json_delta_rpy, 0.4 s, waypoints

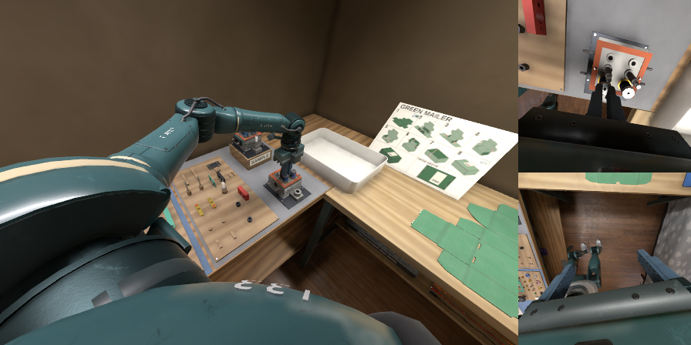R 367 -310 493, 0 0 -100, 0 -100 0, 110. L 570 284 114, 0 0 -100, 97 -26 0, 9. Base. Head 38 42. Camera 95 51 580, 58 46 -67, 62 -79 0

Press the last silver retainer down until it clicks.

{"left": {"position": {"x": 0.2, "y": -0.1, "z": -15.7}, "grip": 0.09}, "head": {"pan": -0.1, "tilt": 0.0}}
